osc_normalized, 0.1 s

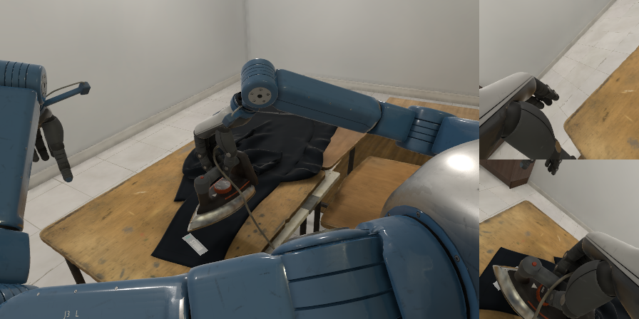R 646 314 295, -1 -1 -100, 70 72 -1, 20, tips 22 45 177, 31 86 179, 5 86 178, -17 86 173, -39 80 155. L 708 723 352, -1 0 -100, -88 -48 1, 136, tips 21 15 175, 30 -148 177, 6 -149 178, -18 -150 173, -40 -147 146. Camera -124 370 778, 85 -13 -51, -18 -98 -7

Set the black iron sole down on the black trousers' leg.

[-0.055, 0.135, -0.020, 0.005, -0.008, -0.021, 0.93, 0.000, 0.000, 0.000, 0.000, 0.000, 0.000, 0.000, 0.000, 0.000, 0.000, 0.000, 0.000, 0.000, 0.000, 0.000, 0.000, 0.000, 0.000, 0.000, 0.000, 0.000, -1.00, 0.000, 0.000, 0.000, 0.000, 0.000, 0.000, 0.000, 0.000, 0.000, 0.000, 0.000, 0.000, 0.000, 0.000, 0.000]
